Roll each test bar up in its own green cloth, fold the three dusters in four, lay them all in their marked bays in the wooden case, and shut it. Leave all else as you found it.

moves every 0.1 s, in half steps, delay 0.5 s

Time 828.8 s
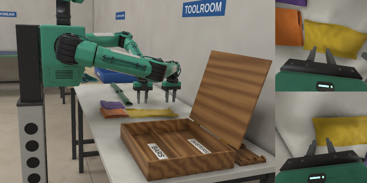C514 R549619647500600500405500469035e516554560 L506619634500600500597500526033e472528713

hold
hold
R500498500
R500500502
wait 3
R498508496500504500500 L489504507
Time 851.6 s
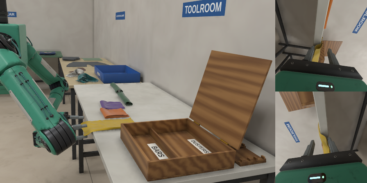C514 R434636562589500545500600500047e429600463 L426636589599500513500400500047e370604670

R492488499500500498496 L492488499500500498496
R494488499 L494488499
R494490499 L494490499
hold
R498496500 L498496500
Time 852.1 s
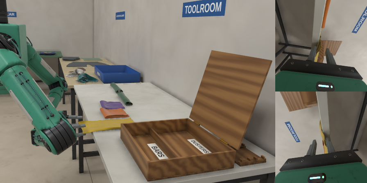C514 R433634562589500545500600500033e429600463 L424634589599500513500400500033e368605670

hold
hold
hold
R498502500500500500492 L498502500500500500492
R498506500500500500484 L498506500500500500484
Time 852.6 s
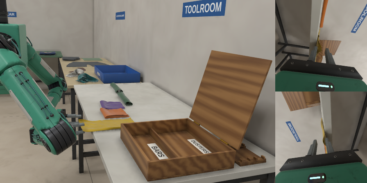C514 R431631562589500545501600500029e429600463 L423632589599500513500400500029e367605671

R498506500 L498508500
R498506500500500500496 L498506498500500500496
R498506500 L498504498
R498504500500500500497 L498504500500500500497
R498504500 L498504500
L498504500
R498502500
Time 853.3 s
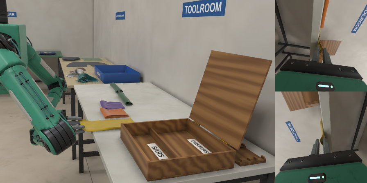C514 R431633562589500545500600500008e429600463 L423633589599500513500400500008e367605671

L498502500
hold
hold
hold
R502492500497500510500 L504492500497500510500
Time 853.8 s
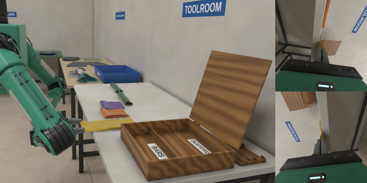C514 R431634562589500545500600500003e428601463 L423634589599500513500400500003e367606670

R506486501494500521500 L510484501494500521500
R510482503492500525500e519476488 L514480505492500525500e512478521
R512480503493500529500e521472488 L515478507492500527500
R514478505491500531500e521470486 L518476504491502529500
R516476505491500529500e521470490 L520478504491502529500
R519474506491500529500 L523478506491500529500
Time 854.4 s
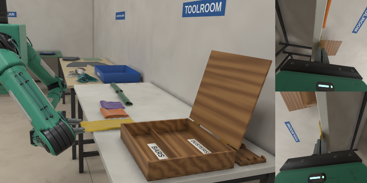C514 R432634562589503545497600499003e429600463 L423634589599503513503400501003e366606671

R521474506491500529500 L525476508491500531500
R523474508493500529500 L525474508491500531500
R523474508493500531500 L523476508491500529500
R523474508491500531500 L523476508491500531500
R525474508489500533500e533452505 L525474508491500533500
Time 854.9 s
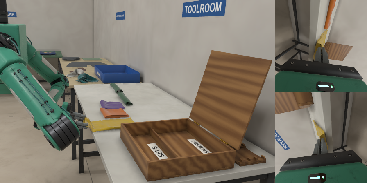C514 R436629563585529544472596491003e434593460 L428629590595529511528404509003e370600676

R527472508489500535500e533448507 L525474508489500533500
R529470507489500535500e531448505 L525476508489500533500
R525472508491500533500e527452506 L523476508491500533500
R523474508491500531500 L521476506491502531500
R519478506492500525500 L516480505492500527500
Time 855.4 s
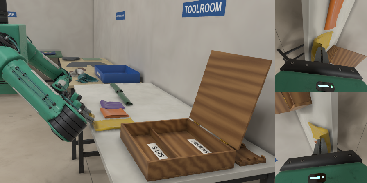C514 R442622565573555541447583484003e440584458 L435623592583555508554417517003e374592680

R512482505494500519500 L512484503494500519500
R504490502497500512500 L506490501497500510500
hold
hold
hold
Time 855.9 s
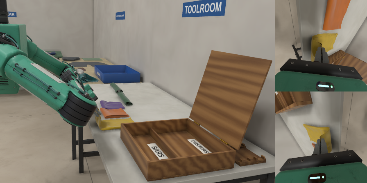C514 R450615567552578534424561477003e448571460 L442617594563578501576439523003e381583682

hold
hold
R498500500
hold
hold
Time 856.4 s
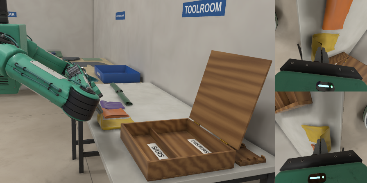C514 R451613568545583532419553475003e449568460 L444615595555583499581447525003e383581682

hold
R506494503497500508500 L502496502497500508500
R512488505493500517500 L508492503493500517500e512482503
R519482506492500523500 L514488505492500525500
R521480506492500527500 L514486505491500529500
R523478508491500531500 L517482507491498531500
R523476508489498533500 L517482507491498533500
R525476510489498533500 L516484505489500533500
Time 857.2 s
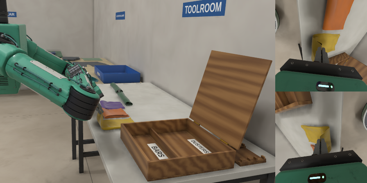C514 R453613568541586531417549474003e450567460 L445614595552586498583451526003e383581682

R527480508491500533500 L519486506489500531500
R527484510493500531500 L521488506491500529500
R527488508492500527500 L523490506492500527500
R529496509492498523500 L523496506492498523500
R531502509494500521500 L525504508494498521500
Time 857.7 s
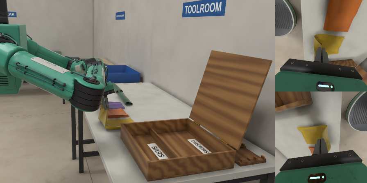C514 R459608570516596523407523470003e454561464 L450611597526596491593478530003e389575681

R531508511494500519500e509498535 L527510510494500519500
R533514509493500517500e507500536 L529512509493500517500
R533516511495500514500e508502541 L529516509495500514500
R533518509495500514500 L527516510495500514500
R531520509495500514500 L527518508495500514500
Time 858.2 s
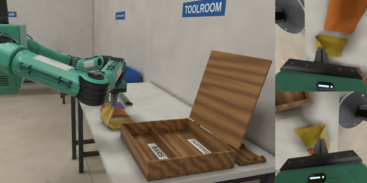C514 R467605573491598515405496469003e457558472 L456609598501598482595504531003e394572677

R529522509495500514500 L527518510495500514500
R529526507495500514500 L525520508495500514500
R527528508495500514500 L525522508495500514500
R527530508495500514500 L525524508495500514500
R529532509495500512500 L525526510495500514500
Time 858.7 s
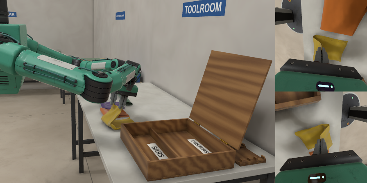C514 R477610576475596510407479469003e459558481 L464614601486596477593521531003e399572671

R529534509495500512500 L529528509497500512500
R529536511495500514500 L531530509497500512500
R529534509495500512500 L527528508495500512500
R523528508497500508500 L521522506497500510500
R510514503498500504500 L512512503499500506500
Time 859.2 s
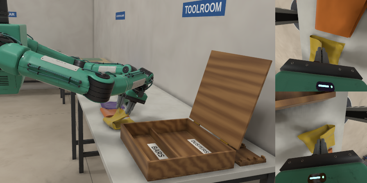C514 R485618578461592506411465471003e459561493 L472620603472592472589536529003e404572664

R502504500
R498498498
hold
hold
hold
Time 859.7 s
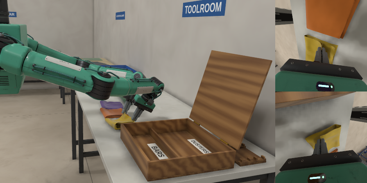C514 R493627581451587503416454472003e458563509 L479628606462587469584547528003e411571652

R508506503498498502500 L504504504500498502500
R517514507498496504500 L511512507498496504500
R519518510498496504500 L515516507498496504500
R517516509498496504500 L513514507498496504500
R506508503
hold
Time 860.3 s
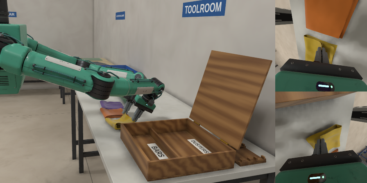C514 R493627581451587502416454472003e457563511 L479628606462587469584547528003e411571650

hold
L496498498
hold
hold
R494496499
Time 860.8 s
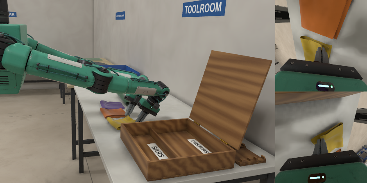C514 R498631583448585500419450470003e454562528 L483631607459585467581550529003e414569644

R492494497
hold
hold
hold
R494496499500500500507 L494496501500500500507
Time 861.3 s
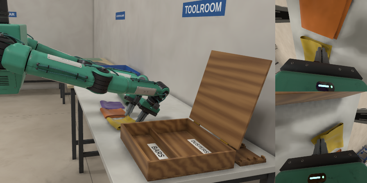C514 R498631583448585500419450470003e454562528 L483631607460585467581550530003e414569644

hold
L496498500
hold
R494498497500500500511 L498498498500500500510
hold
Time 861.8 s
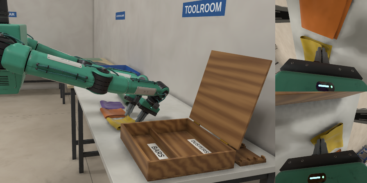C514 R498631583448585500419450470006e454562527 L483631607460585467581550530003e414569644

hold
R498494500502500496500 L498494500502500496500
R504492500503500492500 L504492502503500492500
R510490499503500488500 L508490503505500488500
R512486501505500484500 L512488503505498484500
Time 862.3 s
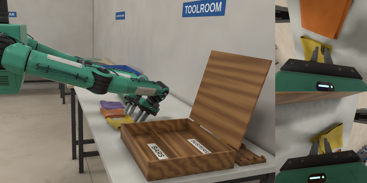C514 R498631583448585500419450470020e454562527 L483631607459585467581550530020e414569644

R512482503507500483500 L512482503507500483500
R510478503507500483500 L512478505507500483500
R508472503506500481500e511484467 L510472501506500481500
R508468501506500481503 L508470503506500481503
R506462501508500481500 L504464502506500481500e493484531
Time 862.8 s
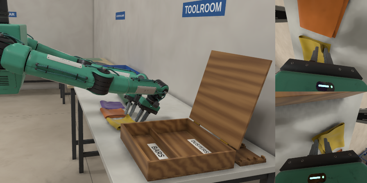C514 R500630583454589501416456469020e455562523 L485630608465589469584544531020e413569646

R502460500508500481500 L500460502506500479500
R498454498508500479500 L496452500506500479500
R494450501508500479504 L494450499506500479505
R492450499508500481500 L494450499506500479500
R492452499506500481500e505478467 L494452499506500481500
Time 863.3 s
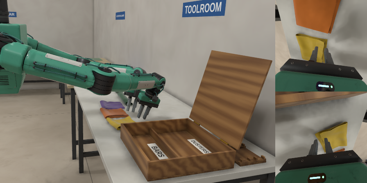C514 R503623584469595507410473467023e459559511 L488624609481595475590527533023e411568654

R494460499505500486500e504478476 L494460499507500485500
R496468498505500490500 L494468499505500490500
R496482500503500494500 L496482498501500494500
R498492498500500498503 L498492500500500498503
hold
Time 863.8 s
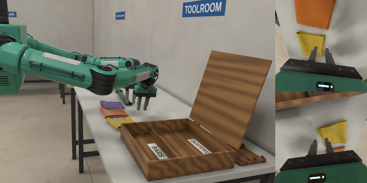C514 R502611584487598514406493466027e461555497 L488612609499598481594507534028e407565664

R496498500500500500500
R496498500
hold
hold
hold
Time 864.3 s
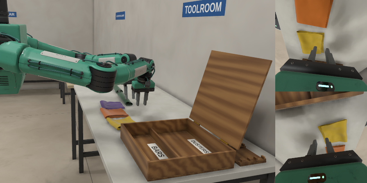C514 R502606584494598516406500466030e461551492 L487606609506598484594500534031e406562668

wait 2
R500498500
R502498500 L500498498
hold
L498498500
R498498500
hold
R488502499 L488502505502500500500
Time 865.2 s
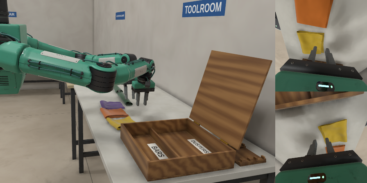C514 R502606584494598516406500466030e461551492 L487606608506598484594500534031e406562668

R478508498498498498503 L475506510504500500503
R468512497498498496500 L463512513504500498500
R460512500497498494500 L457514518504502498500
R456516500495496494500 L454516520506502499500
R454518498495496494500 L450518521508502499500
R451520496495496494500 L446520523508502499500
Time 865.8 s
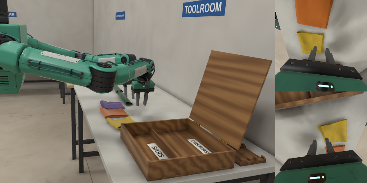C514 R501607584494599516406500466031e461552492 L486607609506599485594500534031e406562668

R447520497495496494504 L444520525508500497504
R446520499495496494500 L442520525508500497500
R446520497495496494504e498506496 L440522525508502499503
R447520497495496494500e498506496 L442522523506502499500
R449520496495496494500e498508500 L444520523506502499500
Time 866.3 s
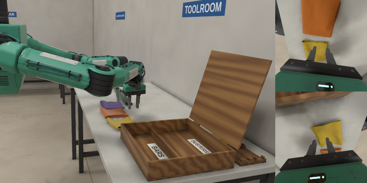C514 R491611583499599513407504463033e461554488 L474612614507599490594496533034e398566676

R451520496495496494500e498510502 L446520523508502499500
R454518498495498494504 L452516520508502499503
R458516498496498496500 L455516518506502499500
R464514497498496496500 L459514516504500500500
R470510497498498496500 L467510513504500500500e479496516
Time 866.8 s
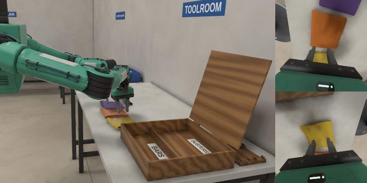C514 R477617583504600509409507459039e460556486 L459617621509600496595492531039e388568686

R476508496498498496500 L473508510504500500500
R486504497 L484504505
hold
hold
L498498498
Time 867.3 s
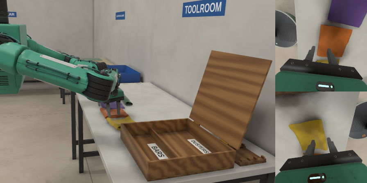C514 R466622582509599506411510456043e459559486 L447622626510599502595490530042e378570692

hold
hold
L498498498
hold
hold
R498506500 L500506498
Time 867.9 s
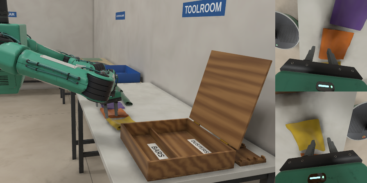C514 R464623582510599505411511455043e459559486 L445623627510599503595489530042e376569694

R498516500498500502500 L500516498500500502500
R498524500498498504500 L500524498498498504500
R500528500498498504500 L502526500498498504500
R500530500498498504500 L502528500498498504500
R500526500498498504497 L502526498500498504497
R500522498 L500522498500498502500
R498516498 L500516498498498502500
R498508498500500500500 L498508500
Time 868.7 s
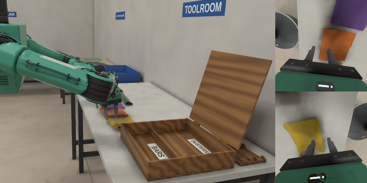C514 R464626582508600504411509455043e459561487 L445626627509600503595491530042e376571693

L498500500500500500500
L498498500
hold
hold
hold
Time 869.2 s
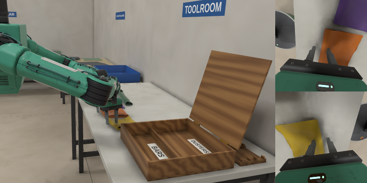C514 R464633582505600503412506454040e458564488 L446633627505600502595494532039e376573692

R500506500 L498506498
R500512498 L498512498
R498510498 L498510498
hold
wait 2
L500500500
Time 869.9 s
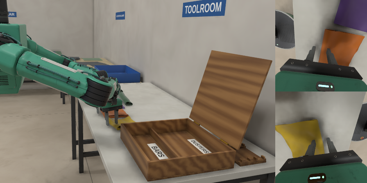C514 R464634582505600503412506454040e458565489 L446635627505600502595495532039e376574692

R498500498 L500502500
hold
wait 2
R498500500
R498502500 L498500498
hold
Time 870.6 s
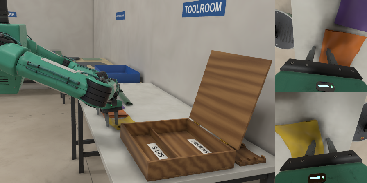C514 R464635582505600503412506454040e457566489 L446636627505600502595495532039e376575691

hold
hold
R500500498 L498500498
R500502498 L498502500
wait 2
L500500498
hold
